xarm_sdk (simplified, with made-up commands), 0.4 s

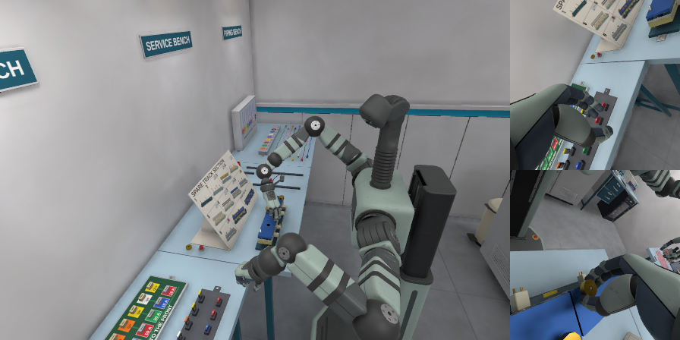R 441 -47 83, 0 0 -100, -51 86 0, 16, tips 11 24 104, 21 54 105, 5 53 105, -8 34 50. L 429 373 152, 0 0 -100, -90 43 0, 24, tips 13 -21 104, 19 -57 105, 5 -57 105, -8 -34 55. Base. Camera 234 893 842, 26 -84 -48, -96 -26 -6
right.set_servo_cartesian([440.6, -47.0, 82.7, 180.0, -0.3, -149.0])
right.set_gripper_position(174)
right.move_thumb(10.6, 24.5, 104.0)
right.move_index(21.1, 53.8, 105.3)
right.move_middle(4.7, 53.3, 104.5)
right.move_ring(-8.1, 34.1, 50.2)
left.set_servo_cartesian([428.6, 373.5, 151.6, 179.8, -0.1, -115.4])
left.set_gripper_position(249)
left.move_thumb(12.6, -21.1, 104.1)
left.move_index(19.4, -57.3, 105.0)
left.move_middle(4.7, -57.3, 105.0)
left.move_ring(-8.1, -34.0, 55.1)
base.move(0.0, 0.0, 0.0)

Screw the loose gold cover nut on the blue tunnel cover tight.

right.set_servo_cartesian([439.9, -46.3, 82.7, 180.0, -0.3, -202.4])
right.set_gripper_position(20)
right.move_thumb(15.5, 43.9, 97.1)
right.move_index(18.9, 43.2, 101.9)
right.move_middle(4.4, 44.8, 100.9)
right.move_ring(-8.1, 34.1, 48.4)
left.set_servo_cartesian([428.5, 373.5, 151.7, 179.8, -0.1, -115.4])
left.set_gripper_position(252)
left.move_thumb(12.5, -21.1, 104.1)
left.move_middle(4.7, -57.3, 104.4)
left.move_ring(-8.1, -33.9, 54.6)
base.move(-0.2, 0.2, 0.0)
